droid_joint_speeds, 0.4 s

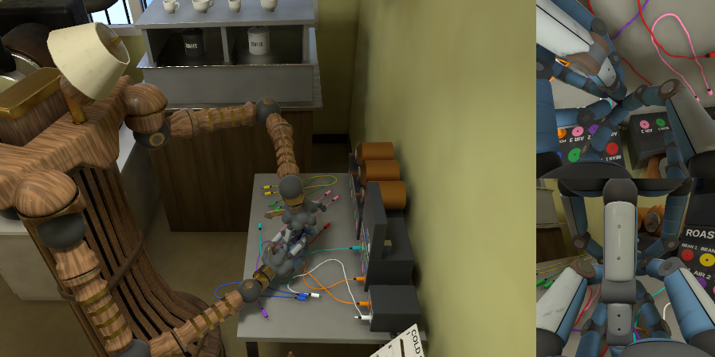R joints 43 30 -95 98 -60 13 -135, 632 228 116, 37 92 8, 68 -22 -70, 20, tips 0 -19 179, 23 0 179, 0 21 179, -20 0 179. L joints 48 84 -98 114 69 -96 43, 644 259 125, 11 26 -96, -91 41 0, 0, tips 0 8 162, 114 0 177, 0 -8 162, -115 0 177. Torso joints 351. Base. Camera 921 -841 1328, -27 72 -64, 95 32 -5

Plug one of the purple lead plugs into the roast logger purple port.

[-0.03, 0.01, 0.02, -0.01, 0.00, -0.02, 0.01, 0.93, 0.000, -0.008, 0.000, -0.012, 0.000, 0.000, 0.000, -0.012, 0.000, 0.018, 0.000, 0.002, 0.00, 0.00, 0.00, 0.00, 0.00, 0.00, 0.00, 1.00, 0.000, 0.000, 0.000, 0.000, 0.000, 0.000, 0.000, 0.000, 0.000, 0.000, 0.000, 0.000, 0.000, 0.000, 0.000, 0.000]
